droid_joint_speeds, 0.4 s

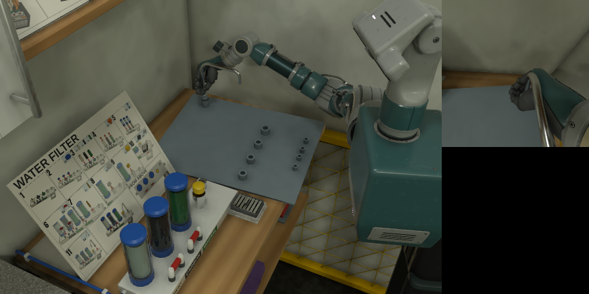R joints 8 58 23 79 63 -68 24, 521 -578 117, 26 38 -89, 79 -61 -3, 0, tips 16 45 122, 24 53 125, 6 53 124, -10 43 56, -22 42 51. Torso joints 712. Base. Camera 277 712 962, 11 -76 -64, -99 -13 -2

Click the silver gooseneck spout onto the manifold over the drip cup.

[0.02, -0.04, 0.03, -0.13, 0.10, 0.02, -0.12, 1.00, 0.000, 0.000, 0.000, 0.000, 0.000, 0.000, 0.000, 0.000, 0.000, 0.000, 0.000, 0.000, 0.000, 0.000, 0.000, 0.000, 0.000, 0.000, 0.000]
